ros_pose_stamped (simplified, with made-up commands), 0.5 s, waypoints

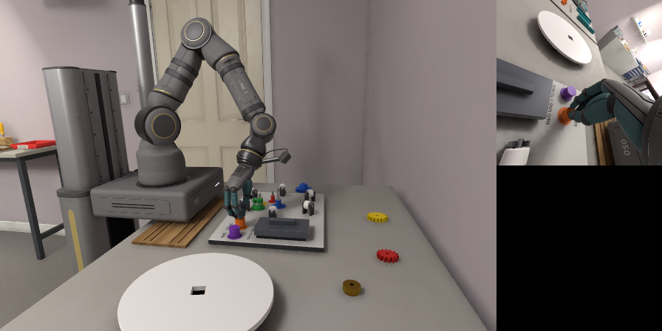R 312 -99 50, 0 0 -100, -49 -87 0, 2, tips 13 32 105, 20 46 105, 5 47 105. Base. Camera 514 -754 319, -25 94 -22, 97 25 -5
pose: {position: {x: 0.3122, y: -0.0989, z: 0.0502}, orientation: {x: 0.967, y: -0.254, z: 0.002, w: 0.001}}
gripper: {position: 0.0021}
thumb: {thumb_x: 0.0130, thumb_y: 0.0320, thumb_z: 0.1046}
index: {index_x: 0.0198, index_y: 0.0463, index_z: 0.1046}
middle: {middle_x: 0.0051, middle_y: 0.0471, middle_z: 0.1051}
base: {forward: 0.0000, left: 0.0000, turn_left: 0.000}

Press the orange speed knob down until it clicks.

pose: {position: {x: 0.3112, y: -0.0985, z: 0.0380}, orientation: {x: 0.967, y: -0.254, z: 0.002, w: 0.001}}
gripper: {position: 0.0029}
thumb: {thumb_x: 0.0130, thumb_y: 0.0313, thumb_z: 0.1050}
index: {index_x: 0.0200, index_y: 0.0468, index_z: 0.1047}
middle: {middle_x: 0.0051, middle_y: 0.0469, middle_z: 0.1053}
